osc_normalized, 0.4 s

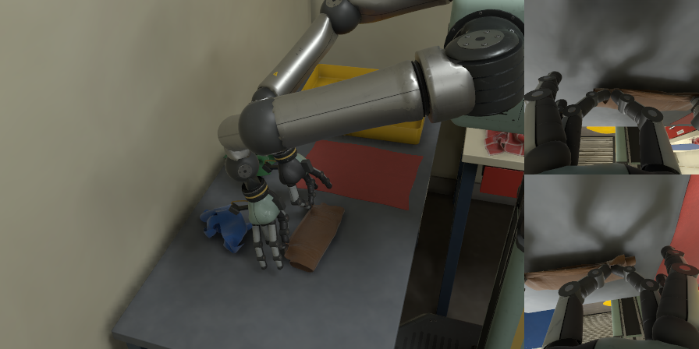R 436 -1 46, -37 1 -93, -15 -99 5, 0, tips 0 -9 143, 23 77 145, 0 6 145, -23 78 145. L 454 153 45, -37 -1 -93, -5 -100 3, 0, tips 0 8 144, 23 -78 145, 0 -9 146, -23 -78 145. Base. Camera 96 1051 998, 32 -72 -61, -93 -35 -7

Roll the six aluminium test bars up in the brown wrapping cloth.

[0.002, -0.002, -0.009, 0.000, 0.000, 0.000, 1.00, 0.000, 0.000, 0.000, 0.000, 0.000, 0.000, 0.000, 0.000, 0.000, 0.000, 0.000, 0.000, 0.007, 0.001, -0.006, -0.002, 0.004, 0.000, 1.00, 0.000, 0.000, 0.000, 0.000, 0.000, 0.000, 0.000, 0.000, 0.000, 0.000, 0.000, 0.000, 0.000, 0.000, 0.000]
